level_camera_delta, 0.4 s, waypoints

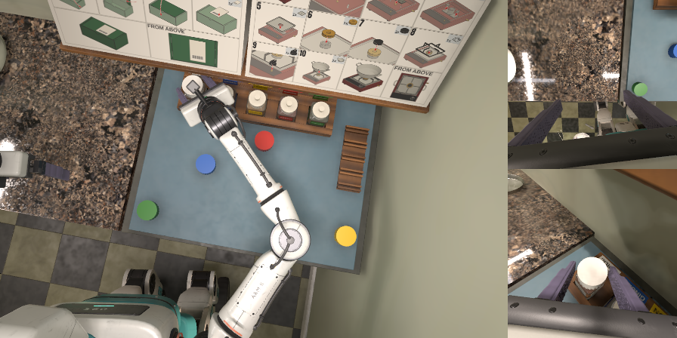R -164 1027 391, -37 70 62, 86 0 52, 69. L -500 880 120, 0 100 0, 100 0 -2, 128. Base. Camera 1158, 1 99 15, 100 -1 0

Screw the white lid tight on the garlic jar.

R500500500500500500460 L500500500 B500500500
